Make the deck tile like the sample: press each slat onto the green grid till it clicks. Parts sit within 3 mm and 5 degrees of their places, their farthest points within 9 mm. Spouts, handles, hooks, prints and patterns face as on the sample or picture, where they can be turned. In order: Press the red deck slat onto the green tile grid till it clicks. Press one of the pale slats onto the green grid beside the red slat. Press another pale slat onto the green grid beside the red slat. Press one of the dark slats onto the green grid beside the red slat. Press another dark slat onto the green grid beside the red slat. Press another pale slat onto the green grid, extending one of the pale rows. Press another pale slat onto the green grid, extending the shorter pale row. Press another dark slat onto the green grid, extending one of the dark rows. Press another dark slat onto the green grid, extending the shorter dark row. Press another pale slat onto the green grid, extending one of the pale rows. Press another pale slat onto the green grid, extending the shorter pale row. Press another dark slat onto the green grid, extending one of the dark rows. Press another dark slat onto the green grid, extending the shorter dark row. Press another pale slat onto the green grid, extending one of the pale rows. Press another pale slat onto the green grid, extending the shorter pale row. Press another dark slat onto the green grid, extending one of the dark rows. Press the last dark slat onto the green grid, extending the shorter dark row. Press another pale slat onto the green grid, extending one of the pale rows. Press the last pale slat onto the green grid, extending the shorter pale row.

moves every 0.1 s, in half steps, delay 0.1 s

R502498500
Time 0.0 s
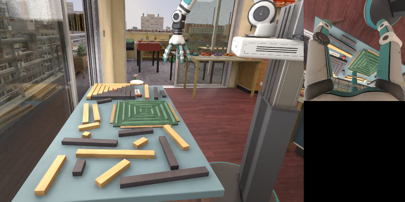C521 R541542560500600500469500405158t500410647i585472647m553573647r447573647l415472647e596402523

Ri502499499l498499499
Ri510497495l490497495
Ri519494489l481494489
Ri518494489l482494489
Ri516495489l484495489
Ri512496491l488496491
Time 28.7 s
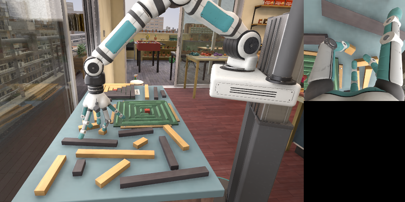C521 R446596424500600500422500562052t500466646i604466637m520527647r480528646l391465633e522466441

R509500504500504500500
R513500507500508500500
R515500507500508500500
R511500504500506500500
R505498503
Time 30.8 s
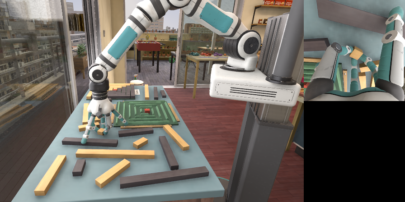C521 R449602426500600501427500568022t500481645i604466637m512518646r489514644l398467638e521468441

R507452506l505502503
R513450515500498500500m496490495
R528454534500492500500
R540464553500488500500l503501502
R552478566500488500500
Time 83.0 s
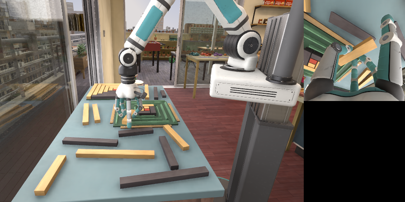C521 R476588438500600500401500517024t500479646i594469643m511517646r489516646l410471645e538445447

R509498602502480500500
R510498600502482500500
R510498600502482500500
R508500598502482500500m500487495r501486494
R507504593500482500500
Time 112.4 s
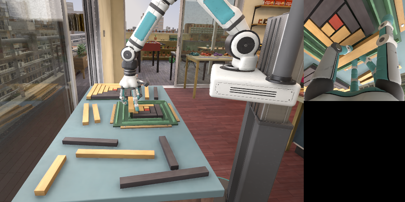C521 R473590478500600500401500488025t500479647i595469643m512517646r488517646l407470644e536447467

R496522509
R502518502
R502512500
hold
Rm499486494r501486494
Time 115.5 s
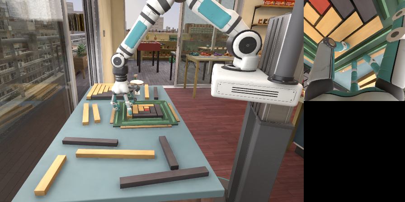C521 R464597479505600501401505490050t500468644i613463629m520527646r480527647l387464629e526458468

R500490500t500493506
R504472501t500494504
R506462501t500497501
R504462501t500503497
R504478501t500504496
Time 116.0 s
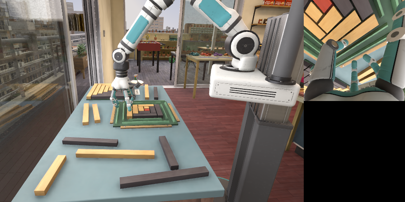C521 R463591479501600500401501489055t500462651i613463629m520527646r480527647l387464629e530453468

Rt500503497
Rt500502498
Rt500501499
B500501500
B499508500
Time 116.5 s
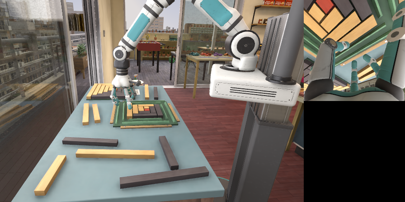C521 R464589479500600500401500489052t500466647i613463629m520527646r480527647l387464629e532451468

B497521500
B495534500
B494541500
B494540499
B495532499
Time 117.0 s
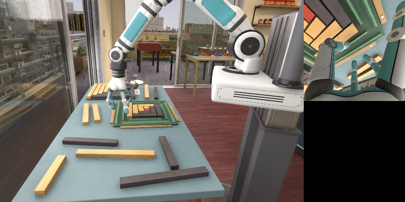C521 R461589463500600500401500489052t500466647i613463629m520527646r480527647l387464629e530451455

B497518500
hold
hold
hold
hold
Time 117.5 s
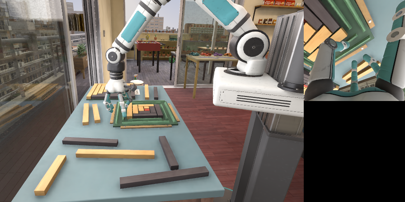C521 R460589458500600500401500489052t500466647i613463629m520527646r480527647l387464629e528451446

hold
hold
hold
hold
R499498494
R495498483
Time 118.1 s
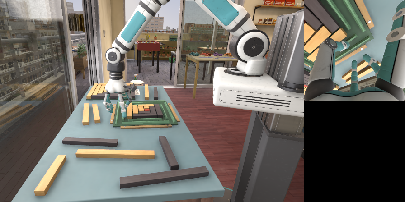C521 R460589457500600500401500489052t500466647i613463629m520527646r480527647l387464629e528451446

R488498461
R478498438500502500500
R474498421
R471498414500502500500
R469498412
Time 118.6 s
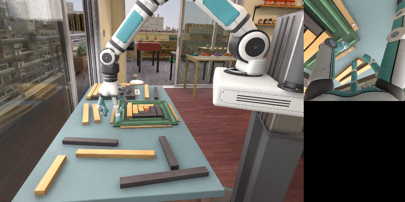C521 R455589444500600500400500490052t500466647i613463629m520527646r480527647l387463629e526453439

R467498411
R467500411498502502500
R467498411
R469498412500502500500
R469498412500502500500
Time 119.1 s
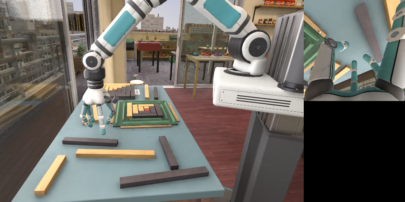C521 R446590419500600500400500492052t500466647i613463629m520527646r480527647l387463629e522459427

R467498411
R467498411498502502500
R469498412
R469498412500502502500
R467496411
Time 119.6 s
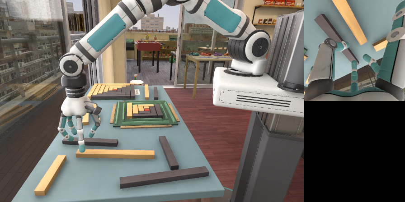C521 R436590391500600500400500494052t500466647i613463629m520527646r480527647l387463629e517471413

R467498411500502500500
R469500414
R472504419498502502500
R479508436
R487514456
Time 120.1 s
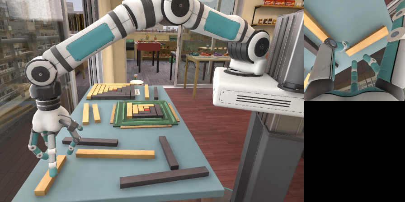C521 R427590369500600501400500496052t500466647i613463629m520527646r480527647l387463629e514485404

R492518478
R500518492
R502514500
R502508500
hold
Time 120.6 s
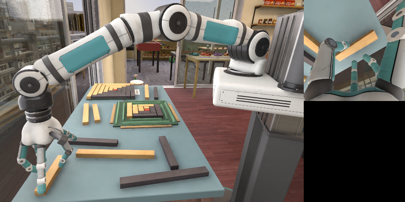C521 R425595363500600500400500496052t500466647i613463629m520527646r480527647l387463629e513495401

hold
R504496503
hold
R504500503t500502500m499499500r501498500
R504514503t500505500m497496500r503495500
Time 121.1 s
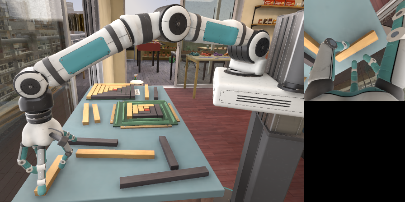C521 R425596363500600500400500496052t500466647i613463629m520527646r480527647l387463629e513495401

R505526503t500508500m495494500r505493500
R504526501t500510500m494492500r507492500
R504518501t500511500m493491500r507491500
R504508501t500505500m497496500r504495500
Rt500501500m497496500r501499499
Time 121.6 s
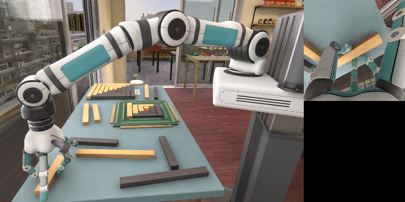C521 R425602363500600500400500496030t500478647i613463629m514519647r487519647l387463629e512499401

Rt500507497i498500501m498496498r503494497l501500501
Rt500513493i495502505m495492495r506490494l504501504
Rt500518490i494502505m493488492r509487492l506502505
Ri494502505r508487493l506502505
Ri494502505l506502505
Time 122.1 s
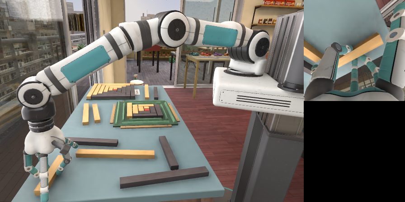C521 R425602363500600500400500496025t500479646i609465632m511517646r489517646l390464632e512499401

R504490503i494502505r505487493l506502505
R504476503i494502504l506502504
R504462503i494502504m495489494r504486493l506502504
R506454509500498500500i494502504m496488494l506502504
R512450519500494500500i493502504l507502504
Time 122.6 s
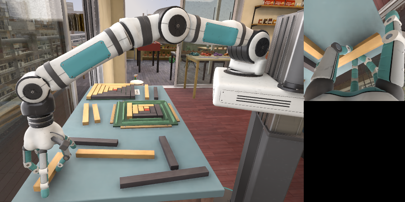C521 R425598363500600500400500496024t500479646i600468640m511517645r490517646l400467639e513495401

R524456544500486500500i495502503l507502504
R535466567500478498500
R544478585500472498500i497501501m497488495r504486494l505502502
R548490592500470500500
R550496594500468500500i497501501m497488494r503486493l503501501
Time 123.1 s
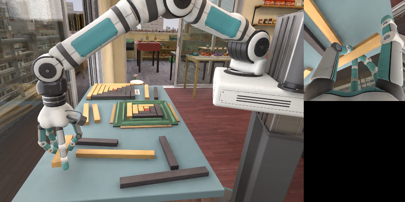C521 R432588377500600500402500480024t500479646i593470644m511517646r490517646l408470644e516476408

R548498594500468500500
R548496594502468500500
R550496594502468498500
R550498594500468498500
R548498594500470500500i499500501m498488494r503486493
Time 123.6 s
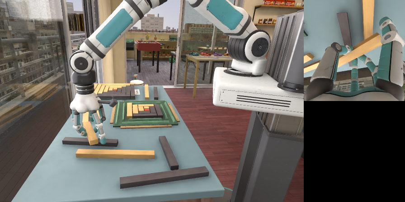C521 R445588403500600500413500451024t500479647i590471644m511517645r489516646l411471645e522460420

R548498594502470500500
R550498594502468498500
R550498594500468498500m498488495r502485494
R548496594500468500500
R548496594500468500500
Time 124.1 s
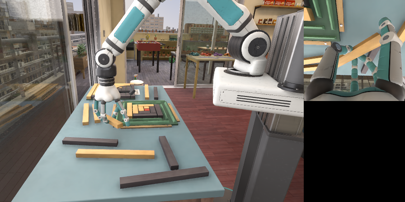C521 R458588429500600500431500427024t500479647i590471645m511516645r489516646l411471645e528451433

R548498594502468500500
R548498594502468500500m499487495r502485493
R548498592500468500500
R550498592500468498500
R550498594502468498500
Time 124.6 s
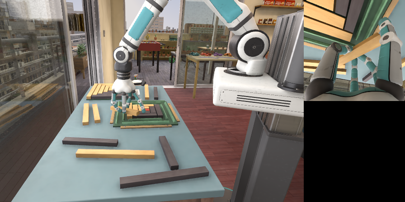C521 R470588454500600499456499410024t500479647i589471645m511516646r489516647l411471645e534446445

R548498594502468500500
R548498594500468500500
R550498594500468500500
R548498594502468500500
R546500591502468500500
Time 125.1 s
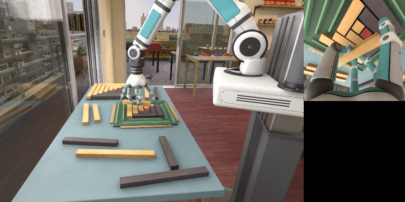C521 R483588480500600499486499401024t500479647i589471645m511516646r489516647l411471645e540444458

R545504587502470498500t500518490m500487494r501485493
R537512569502478498500
R525520546500484500500
R514524523
R507522508
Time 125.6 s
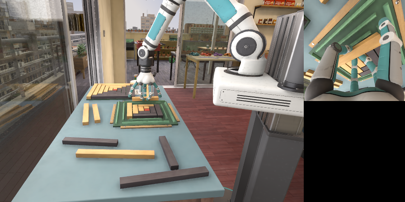C521 R493591501500600499510499400024t500479647i589471645m512516646r489516646l411471645e543445468

R502516500502500500500
R500512500
hold
R502500498m501487495r500485493
hold
